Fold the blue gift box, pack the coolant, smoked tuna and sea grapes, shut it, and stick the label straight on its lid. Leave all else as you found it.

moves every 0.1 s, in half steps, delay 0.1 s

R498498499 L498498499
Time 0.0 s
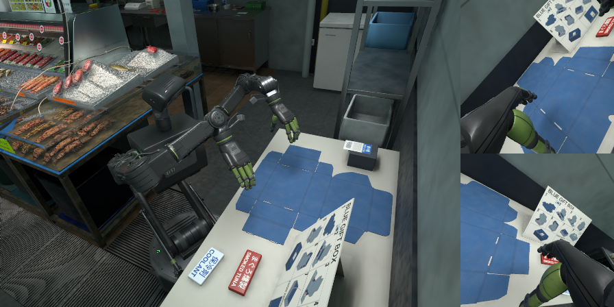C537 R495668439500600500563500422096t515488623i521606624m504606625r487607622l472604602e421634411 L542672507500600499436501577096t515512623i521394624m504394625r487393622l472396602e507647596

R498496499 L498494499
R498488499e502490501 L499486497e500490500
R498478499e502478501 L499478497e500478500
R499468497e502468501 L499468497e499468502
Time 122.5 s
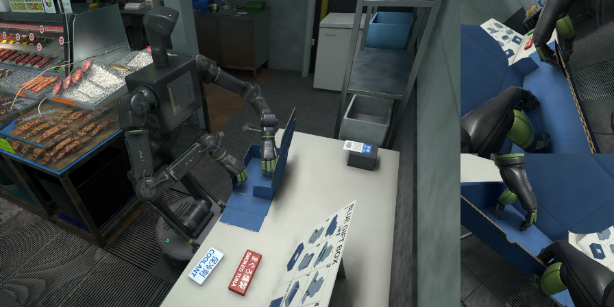C537 R490707478500600500595500470008t514536622i521558624m504560624r488558622l472561609e406682445 L522712499496600498502502600057t515489624i521417625m504416625r487416621l473414609e515662598

Rt504515495i499496499m500498500 L499520504t498498501
L499516504
Rt504516495i500494499m500497500r500499500l500499500 L497510501
R502498501i500494498m500498499l500498500 L497506503t498500500m501489502
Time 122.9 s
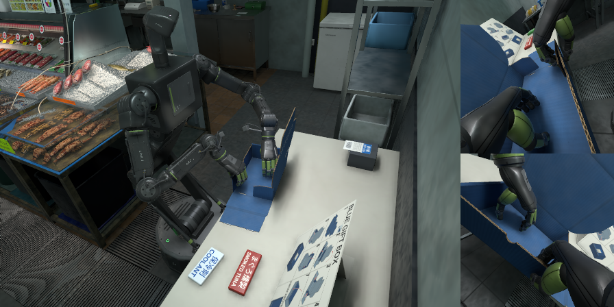C537 R490707477499600500595500470007t514537622i520558624m504558624r488557622l472560609e406682445 L522712499496600498502502600056t515487624i521417625m503415625r487416621l473414609e515662598

R498498506501504498500t504516494i500493498m500498499r500498500 L493506502503506503500t499501500
R492500512501508498500i500491497m500498499r500498500l500497500 L490506503504508501500t501502500m502491502
R488500515500508500500t505515495m500498500 L490508505504510501500t502502500m502493502
R488498517500508500500 L489508507504510501500m502495501
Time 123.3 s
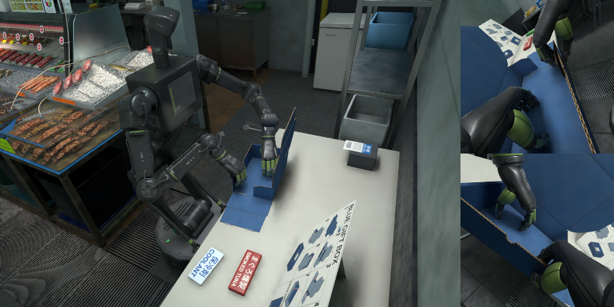C537 R489707478500600500594500467005t514538622i521559625m504557623r488556622l472558609e406682446 L522711499496600499504502600059t513488625i521417625m503412626r487416621l473414609e515662598

R486500516500508500500i499490497m500497499r500499500 L489508507504510501500m501497501
R486500514500506500500i499489497m500496499 L489512507505510504500t500501500m501499501
R490500509502504501500 L492522506m501500500
L494528506506502502500m501501500
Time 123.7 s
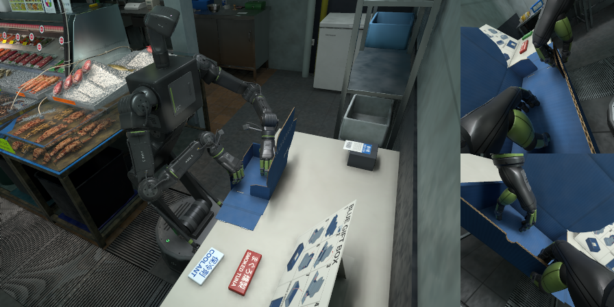C537 R487706481501600499592499462004t515539623i521560625m504557624r488555622l472556609e405684448 L521711500496600498511502599061t515489625i521417625m504410626r487416621l473414609e515662598

Rt504515495i499488496m500495498r500498499l500499500 L493530508m500498500
Lt500492500i499504500m500501500
Rr500496498 L495528509t501484499i499508500m500504500
Lt502477497i499511499m500506500
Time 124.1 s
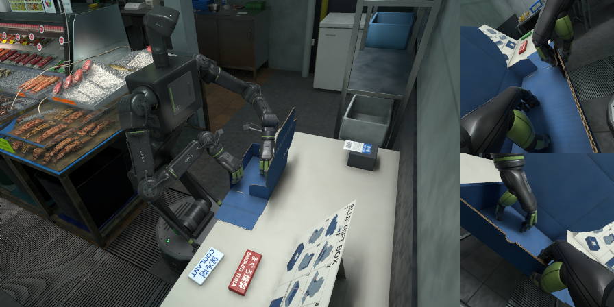C537 R487706481501600500592499461004t515539623i521560626m504557624r487554622l472555609e405684449 L521712499496600499511502599061t515490624i521417625m504412625r487416621l473414609e515662597

L495524509t501480498i500507499
Rr501498499 L495514509t501487499i500502500
L495504509t500500501i500496500m500508500
R494500504499502502500 L495502509504504501500t500508501i500494501m500507501
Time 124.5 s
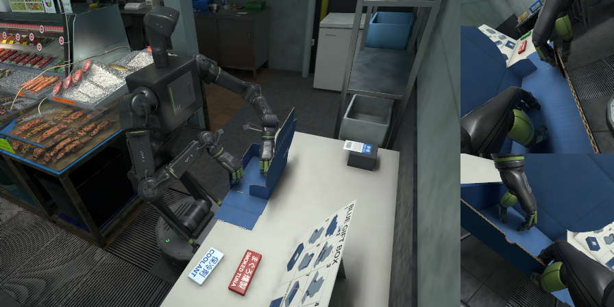C537 R487706481501600500592500461004t515539623i521559626m503557624r487553621l472555609e405684449 L520712499496600499512501599040t516474623i521426625m504412624r487416621l473414609e515662597

R493500508499506502500 L495504507504506501500t499515501i501491500m500504501
R492502510500506500500 L495504507502506501500t499516500m500502501
R494502506500504500500 L496504505t499514500
Rm501495497r500499500 Lt500510500i500499500m500500501
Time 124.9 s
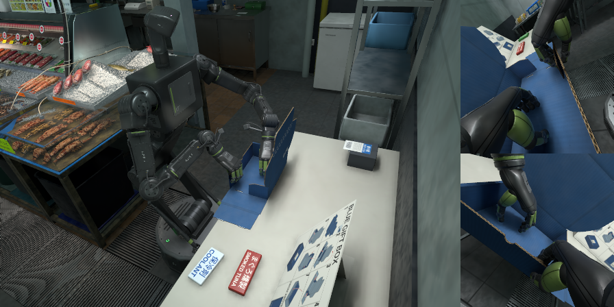C537 R486706483500600500591500459004t515539623i521559626m503556624r488554621l472555609e406685450 L520712500495600500515501599053t515486624i521418625m504417625r487416621l473414609e515662598

Lt500502500
R498498499500500500500 L498498499500500500500t500497500
Lm500499502
hold
